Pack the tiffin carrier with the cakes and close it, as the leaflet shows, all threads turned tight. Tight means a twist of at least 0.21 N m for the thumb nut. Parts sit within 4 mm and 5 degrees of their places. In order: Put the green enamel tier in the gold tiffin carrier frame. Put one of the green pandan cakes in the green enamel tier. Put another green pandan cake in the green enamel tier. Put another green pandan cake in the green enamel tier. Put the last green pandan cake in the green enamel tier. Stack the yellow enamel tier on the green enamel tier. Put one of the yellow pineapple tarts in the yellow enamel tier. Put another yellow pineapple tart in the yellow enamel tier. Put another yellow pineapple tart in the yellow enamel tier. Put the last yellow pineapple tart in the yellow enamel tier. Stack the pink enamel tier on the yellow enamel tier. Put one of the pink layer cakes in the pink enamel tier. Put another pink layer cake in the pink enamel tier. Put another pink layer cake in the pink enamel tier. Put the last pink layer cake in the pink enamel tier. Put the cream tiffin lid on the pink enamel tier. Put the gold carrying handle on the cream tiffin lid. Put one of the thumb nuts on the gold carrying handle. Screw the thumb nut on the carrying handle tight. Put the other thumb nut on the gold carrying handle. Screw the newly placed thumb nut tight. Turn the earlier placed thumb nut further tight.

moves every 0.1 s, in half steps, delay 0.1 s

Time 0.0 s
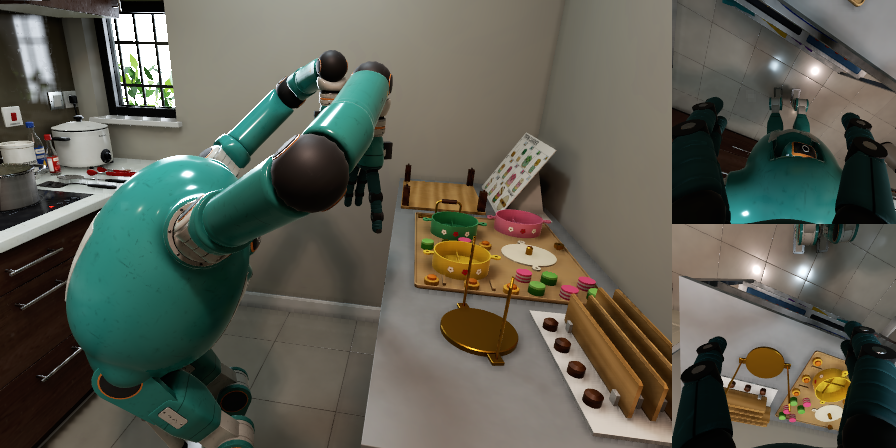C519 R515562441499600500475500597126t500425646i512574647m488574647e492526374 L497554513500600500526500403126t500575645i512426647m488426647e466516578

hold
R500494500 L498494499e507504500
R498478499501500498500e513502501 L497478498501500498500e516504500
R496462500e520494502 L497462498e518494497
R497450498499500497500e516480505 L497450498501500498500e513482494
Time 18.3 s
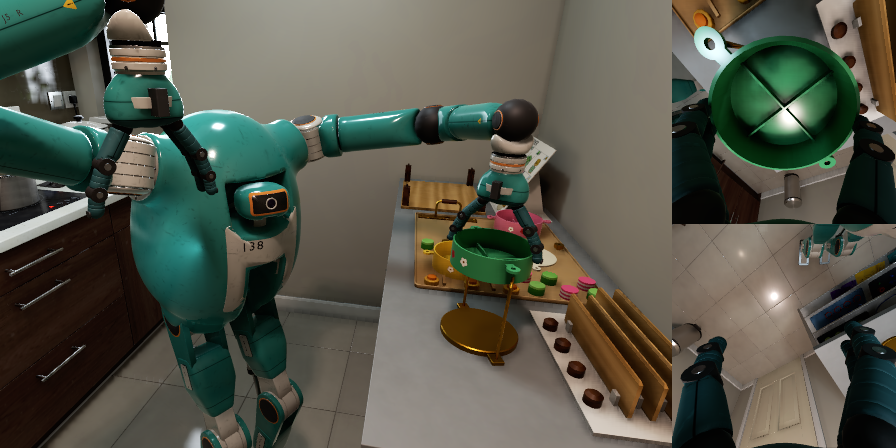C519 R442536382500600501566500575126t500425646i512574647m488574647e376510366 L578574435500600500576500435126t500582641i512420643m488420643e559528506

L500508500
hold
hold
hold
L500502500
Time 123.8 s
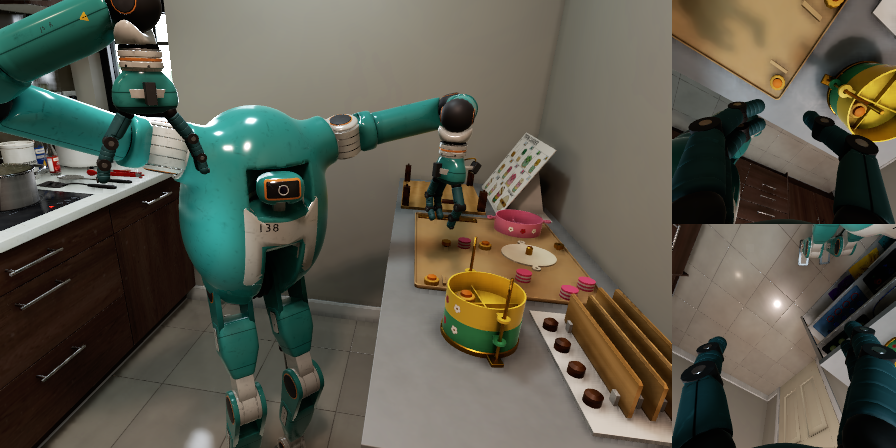C519 R428536414500600501584500555126t500425646i512574647m488574647e361510417 L566578482500600500539500408042t500530646i512471647m488471647e582523553

L499548513500466500500
L498554511500472500500
L499560506500478500500
L498578503e505518496
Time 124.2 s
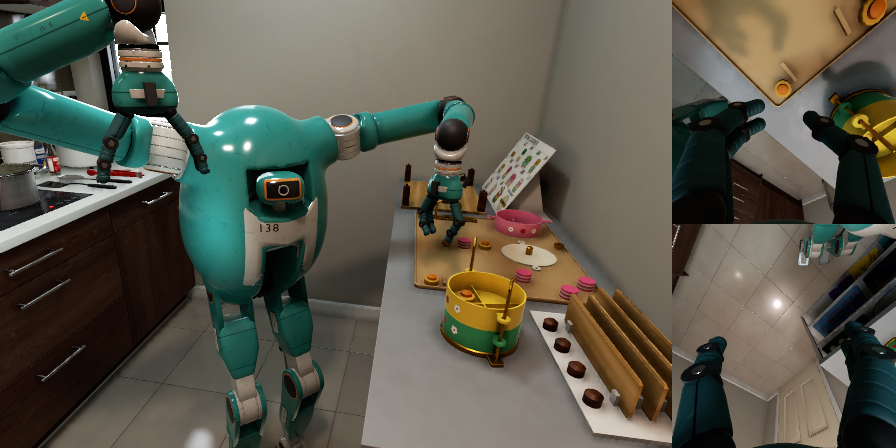C519 R428536414500600501584500555126t500425646i512574647m488574647e361510417 L565590485500600500560500420042t500530646i512471647m488471647e582526557

L499590502e506524490
L500580500500500500500
L500558500
L500530500
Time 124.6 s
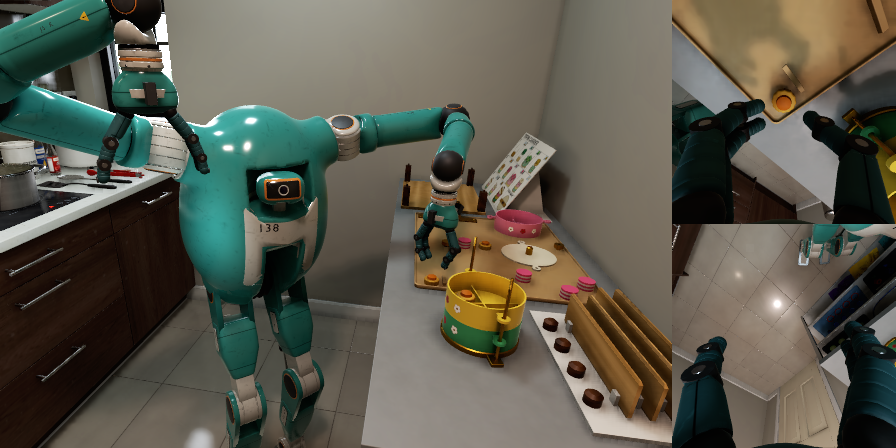C519 R428536414500600501584500555126t500425646i512574647m488574647e361510417 L565607485500600500562500422042t500530646i512471647m488471647e583531555

hold
L500500500
L500500500
L500504500
L502520501
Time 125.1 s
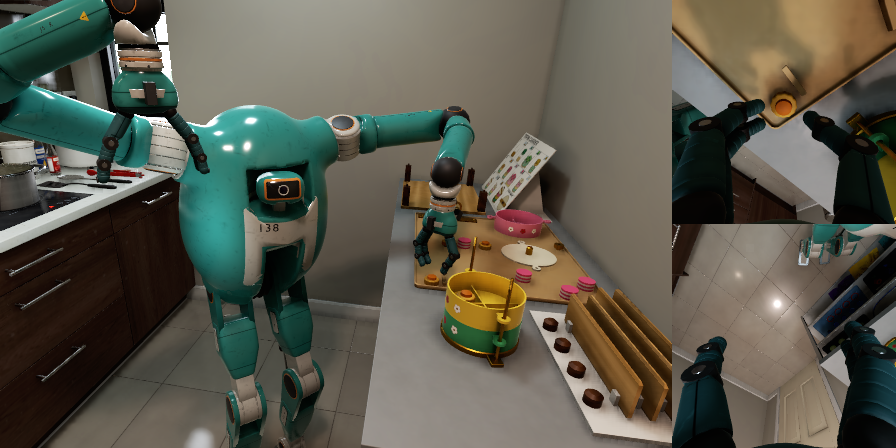C519 R428536414500600501584500555126t500425646i512574647m488574647e361510417 L565610485500600500562500422042t500530646i512471647m488471647e584533554

L503536502
L503542499
L501538498499498502500
L500522500
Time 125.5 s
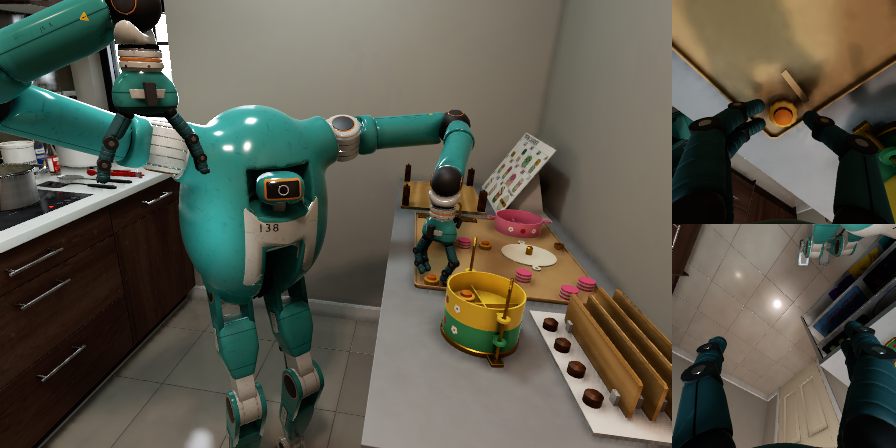C519 R428536414500600501584500555126t500425646i512574647m488574647e361510417 L566616485500600500562500422042t500530646i512471647m488471647e584536553

Lt500501500
L500502500
Lt500502500
Lt500497500i500505500m500504500
Lt500496500m500505500
